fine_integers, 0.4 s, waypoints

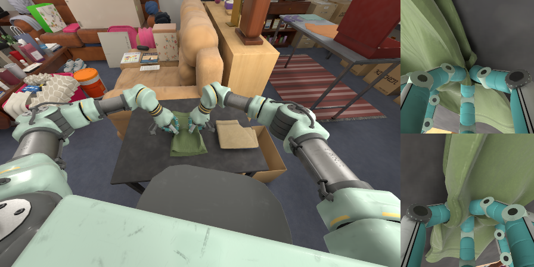R 515 137 20, -10 38 -92, -24 89 39, 3, tips 0 -9 144, 8 5 143, -9 5 143. L 495 220 20, 10 -38 -92, -24 89 -39, 3, tips 0 11 143, 8 -4 143, -8 -4 143. Base. Camera 99 16 562, 59 11 -80, 19 -98 0
51475,13741,1966,4003,-30066,-6090,343,0,-938,14407,758,477,14261,-935,544,14307,49458,22018,1992,-4031,30002,-6087,282,0,1091,14345,760,-435,14302,-772,-370,14312,0,0,0

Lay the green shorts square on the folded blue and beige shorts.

52433,13095,16905,3559,-27143,-12899,1078,0,962,13207,-1308,-785,12647,1357,-747,12606,50095,22003,16930,-3620,27220,-12872,1025,0,-623,13334,-1540,877,12602,1506,884,12588,-1,2,0
